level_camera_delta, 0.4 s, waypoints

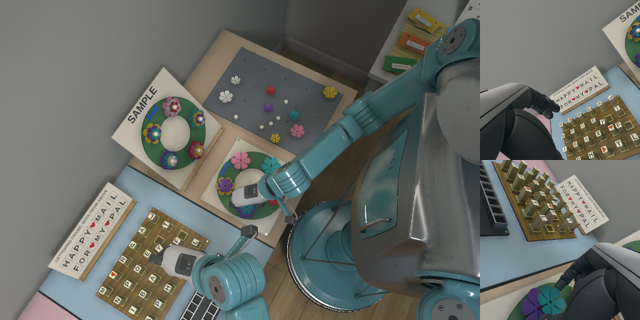R -3 1036 244, 0 100 0, -100 0 0, 23, tips 15 20 124, 16 72 125, 6 43 71. L -116 789 68, 0 100 0, 97 0 -25, 96, tips 15 12 123, 21 -106 124, 4 -106 125. Base. Camera 1092, -2 94 34, 100 2 0

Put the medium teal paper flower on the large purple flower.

R500503500500500500497t500502500i499498499m500500500 L500500500 B500500500
